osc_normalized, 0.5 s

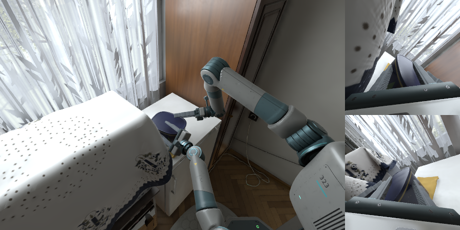R 543 -599 1027, 99 3 -16, -10 -66 -74, 73. L 615 -487 1029, 56 -81 -18, -46 -49 74, 72. Camera 603 170 1731, -4 -74 -67, -100 3 2

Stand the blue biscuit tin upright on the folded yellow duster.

[-0.219, -0.093, 0.125, 0.000, 0.000, 0.000, -0.12, -0.151, 0.200, 0.041, 0.000, 0.000, 0.000, -0.11]
